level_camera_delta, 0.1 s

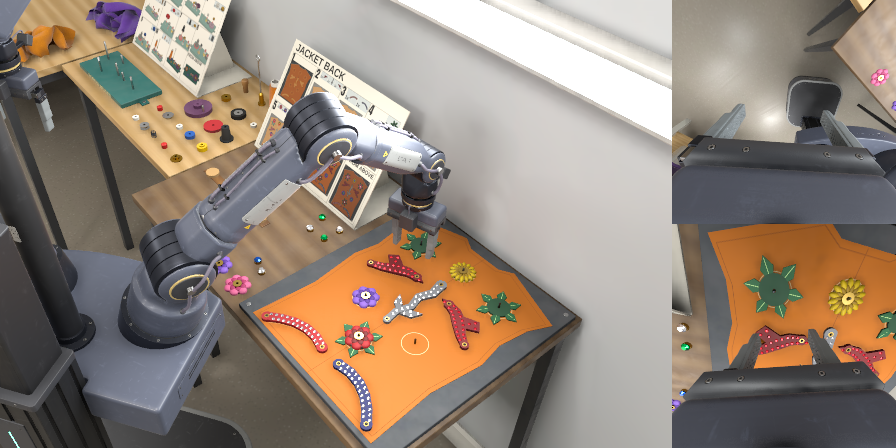R 164 1014 1040, 0 100 0, 83 0 -56, 68. L -667 827 1230, 0 100 0, 96 0 -29, 110. Base. Camera 1086, 0 68 74, 100 0 0

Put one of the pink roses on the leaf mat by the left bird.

R448500514500500501500 L500500500500500500500 B500500500
